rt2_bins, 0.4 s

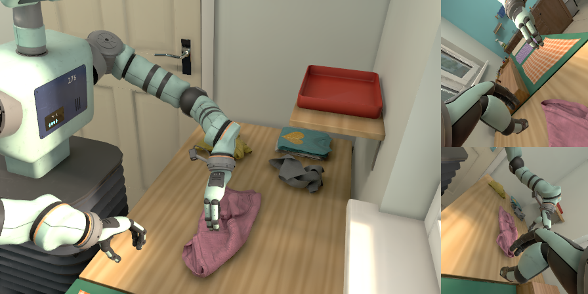R 383 -223 137, 16 12 -98, 47 87 18, 33, tips 12 17 104, 18 63 105, 3 63 105. L 530 -82 139, 13 -13 -98, -13 98 -15, 29, tips 12 -19 104, 18 -60 105, 4 -60 105. Base. Camera 719 -689 723, -24 82 -52, 95 30 2

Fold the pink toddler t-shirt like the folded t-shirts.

0 128 128 128 128 128 128 149 128 128 128 128 128 128 128 128 128 112 140 112 121 133 176 157 128 129 128 128 127 128 128 127 128 128 128 128
